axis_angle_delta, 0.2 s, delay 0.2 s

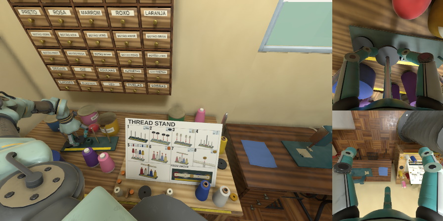R 336 -337 1405, 0 0 -100, 0 100 0, 142, tips 0 -82 147, 71 41 147, -71 41 147. L 221 743 901, 0 0 -100, 97 -26 0, 51, tips 0 33 146, 29 -16 146, -29 -17 146. Base. Camera 94 50 1534, 63 43 -65, 57 -82 0

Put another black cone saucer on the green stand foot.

right position: 0.0 0.0 0.0; rotation: 0.99 0.16 0.02 0.1; middle: 0.0 0.0 0.0
left position: 0.0 0.0 0.0; gripper: 5.4; thumb: 0.0 0.2 0.0; index: 0.2 -0.1 0.0; middle: -0.2 -0.2 0.0
base: 0.0 0.0 0.0
